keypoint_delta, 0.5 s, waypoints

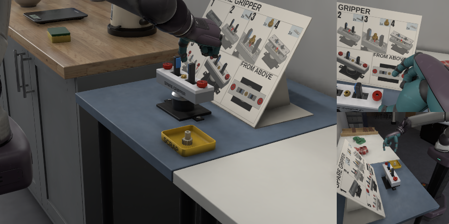R 75 384 1270, -3 85 53, 94 -16 31, 40, tips 15 9 125, 15 84 126, 7 44 74, -10 40 66, -21 39 59. Base. Camera 577, 0 39 92, 100 -1 0

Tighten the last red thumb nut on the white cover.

R480489471519503505529493499t500500500i500500500m500500500r500500500l500500500 B500500500
